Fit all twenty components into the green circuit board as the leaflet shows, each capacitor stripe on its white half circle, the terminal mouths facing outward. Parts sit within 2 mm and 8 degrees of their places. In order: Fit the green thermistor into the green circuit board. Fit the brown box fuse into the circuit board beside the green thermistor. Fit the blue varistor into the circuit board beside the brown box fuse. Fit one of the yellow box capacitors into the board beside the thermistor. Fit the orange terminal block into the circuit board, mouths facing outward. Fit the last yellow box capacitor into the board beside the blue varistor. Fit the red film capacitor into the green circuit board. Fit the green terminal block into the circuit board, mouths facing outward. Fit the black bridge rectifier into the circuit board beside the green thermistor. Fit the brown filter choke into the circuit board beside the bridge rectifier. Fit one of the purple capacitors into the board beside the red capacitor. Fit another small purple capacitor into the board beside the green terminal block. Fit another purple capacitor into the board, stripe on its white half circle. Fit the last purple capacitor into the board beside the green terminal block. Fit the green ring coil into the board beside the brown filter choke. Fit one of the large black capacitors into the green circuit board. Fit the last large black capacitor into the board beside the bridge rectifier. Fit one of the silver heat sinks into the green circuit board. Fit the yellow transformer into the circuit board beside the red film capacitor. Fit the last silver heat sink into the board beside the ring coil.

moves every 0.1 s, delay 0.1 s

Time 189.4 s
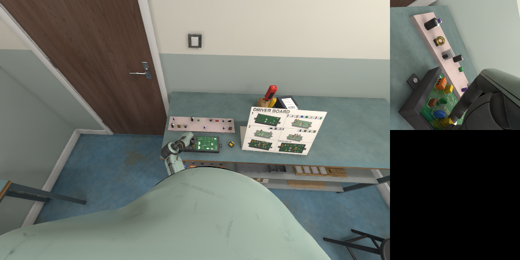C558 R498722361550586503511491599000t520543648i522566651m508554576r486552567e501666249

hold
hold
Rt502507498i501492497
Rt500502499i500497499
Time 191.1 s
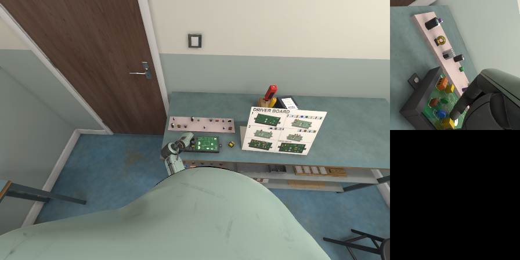C558 R498722361550586503511491599008t519537649i521574650m508555582r486550574e501666249

R511486513m500500503
R521490527499500500500m500500503
R529495538m500500503
R534498544499499500500m500500502
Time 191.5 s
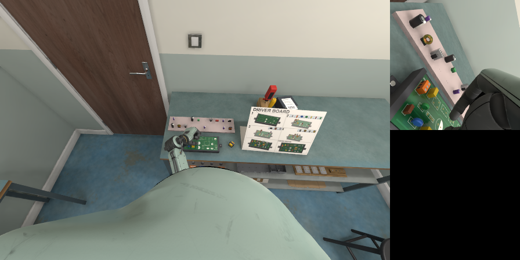C558 R504717369550586502511492599004t520540648i521573650m508553587r487549579e501665254

R536499546499499500500m500500502
R537499546499499500500
R537499546
R536499546500499500500
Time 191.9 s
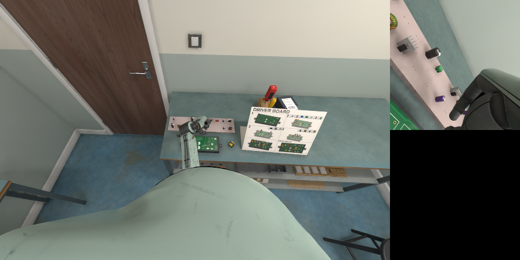C558 R518717387550586500510494599004t520540648i521573650m508552589r487549579e500662271

R535499545500499500500
R533499542500499500500r500500501
R528500536500499500500
R522502529
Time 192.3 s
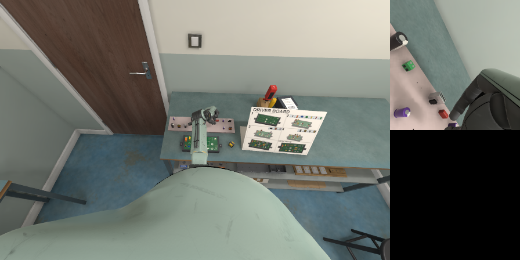C558 R536717408550586499509496600004t520540648i521573650m508552589r487549580e505654291

R515504519
R508505511500499500500
R503503505
hold
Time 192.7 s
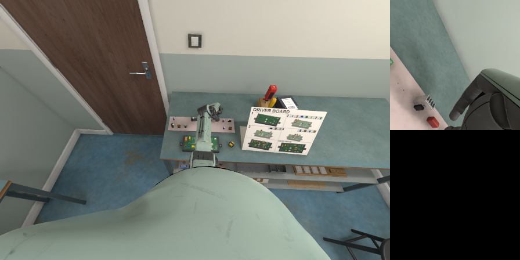C558 R542718416550586498509497600004t520540648i521573650m508552589r487549580e508647303

hold
hold
hold
R500504500t500498500i500502500
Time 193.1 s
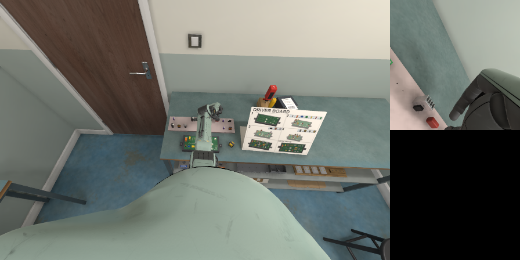C558 R542718416550586499508496600004t520540648i521573650m508552589r487549580e508647303

R500507500
R500507500t500498500
R500507500
R499511500
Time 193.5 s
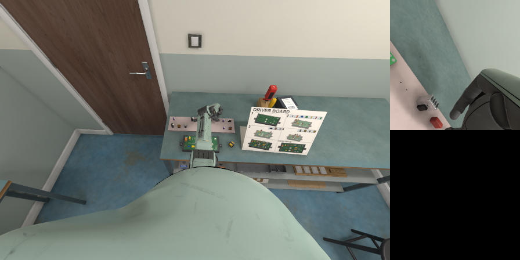C558 R542721416551586499508496600006t519538648i521575650m508552590r487549580e508646304

R500514500
R500512500
R500508500
hold
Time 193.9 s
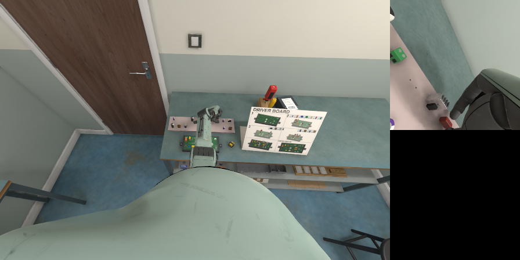C558 R542726416551586499508496600007t519538648i521575650m508552590r487549580e508644306

R500501499
hold
hold
Rt500501500i500498500
Rt500505500i500495500
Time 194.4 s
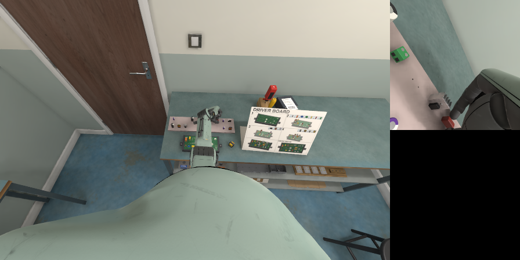C558 R542727416550586499508496600007t519538648i521575650m508552590r487549580e508644306

Ri500495500
Rt500504500i501494500
Rt500504500i501494500
Rt500504500i501494500
